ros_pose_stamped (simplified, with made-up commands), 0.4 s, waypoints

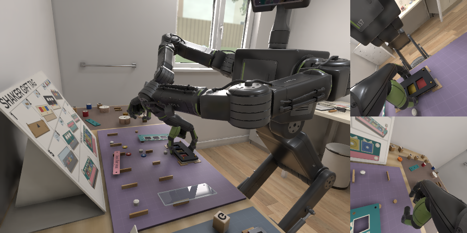R 476 -247 54, -1 0 -100, 70 -71 -1, 15, tips 17 26 106, 17 68 107, 6 43 74, -10 40 66, -22 39 59. L 390 -1 21, -1 2 -100, 100 0 -1, 55, tips 16 -11 125, 24 -81 125, 6 -81 125, -10 -43 56, -22 -42 51. Base. Camera 683 567 345, -40 -86 -31, -91 40 5
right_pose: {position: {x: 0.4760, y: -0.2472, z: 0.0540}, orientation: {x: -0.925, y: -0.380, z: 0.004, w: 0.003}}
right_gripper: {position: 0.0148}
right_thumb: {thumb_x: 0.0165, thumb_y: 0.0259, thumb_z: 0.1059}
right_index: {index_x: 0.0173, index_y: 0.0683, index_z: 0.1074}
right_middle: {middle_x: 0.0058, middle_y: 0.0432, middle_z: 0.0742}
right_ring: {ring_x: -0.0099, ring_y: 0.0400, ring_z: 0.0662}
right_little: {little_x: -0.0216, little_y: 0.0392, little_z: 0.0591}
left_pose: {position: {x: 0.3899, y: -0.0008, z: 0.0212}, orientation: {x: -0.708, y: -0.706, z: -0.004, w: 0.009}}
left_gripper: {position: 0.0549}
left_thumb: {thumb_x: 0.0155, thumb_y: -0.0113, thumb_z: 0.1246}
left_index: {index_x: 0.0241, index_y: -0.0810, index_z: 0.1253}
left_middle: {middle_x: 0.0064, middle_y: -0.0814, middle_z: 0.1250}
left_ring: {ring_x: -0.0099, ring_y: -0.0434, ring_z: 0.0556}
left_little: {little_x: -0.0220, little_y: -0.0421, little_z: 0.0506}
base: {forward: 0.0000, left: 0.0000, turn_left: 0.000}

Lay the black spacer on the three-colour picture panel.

right_thumb: {thumb_x: 0.0167, thumb_y: 0.0263, thumb_z: 0.1056}
right_middle: {middle_x: 0.0058, middle_y: 0.0433, middle_z: 0.0744}
right_ring: {ring_x: -0.0099, ring_y: 0.0400, ring_z: 0.0666}
right_little: {little_x: -0.0209, little_y: 0.0389, little_z: 0.0597}
left_pose: {position: {x: 0.3893, y: -0.0002, z: 0.0198}, orientation: {x: -0.708, y: -0.706, z: -0.005, w: 0.009}}
left_gripper: {position: 0.0571}
left_thumb: {thumb_x: 0.0155, thumb_y: -0.0089, thumb_z: 0.1245}
left_index: {index_x: 0.0240, index_y: -0.0831, index_z: 0.1252}
left_middle: {middle_x: 0.0061, middle_y: -0.0834, middle_z: 0.1250}
left_ring: {ring_x: -0.0100, ring_y: -0.0436, ring_z: 0.0555}
left_little: {little_x: -0.0217, little_y: -0.0421, little_z: 0.0505}
base: {forward: 0.0000, left: -0.0001, turn_left: 0.000}
